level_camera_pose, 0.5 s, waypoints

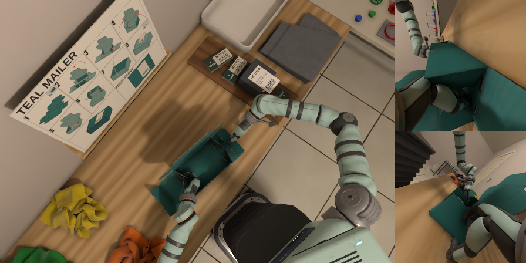R 166 1173 231, -23 95 -21, -72 -31 -63, 29, tips 13 11 91, 13 68 92, 5 37 62. L -41 1174 67, -47 72 51, -72 1 -69, 0, tips 12 -32 103, 17 -43 105, 2 -40 104. Base. Camera 1197, 0 98 22, 100 0 0
R541793308477595479428469437029t500500500i500500500m500500500 L490794267453572551428501431000t500500500i500500500m500500500 B500500500

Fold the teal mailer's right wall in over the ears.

R539798305477595479427469439030t500501500i500500501 L489795267452571552428501431000t505470484i498520489m503508495
